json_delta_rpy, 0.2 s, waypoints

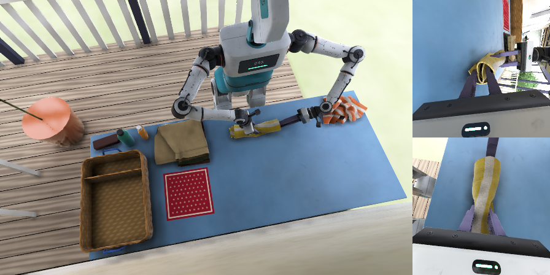R 361 -20 22, 2 50 -87, 100 -5 0, 34. L 371 126 41, -4 -86 -50, -3 -50 87, 27. Base. Camera 850 -400 1296, -37 6 -93, 22 98 -3

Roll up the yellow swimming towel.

{"right": {"position": {"x": 0.2, "y": 0.0, "z": -0.8}, "rotation": {"roll": -0.1, "pitch": 0.0, "yaw": -0.1}}, "left": {"position": {"x": 1.7, "y": 15.6, "z": 3.4}, "rotation": {"roll": 0.0, "pitch": 0.1, "yaw": 0.0}}, "base": {"forward": 0.0, "left": -0.1, "turn_left": 0.0}}
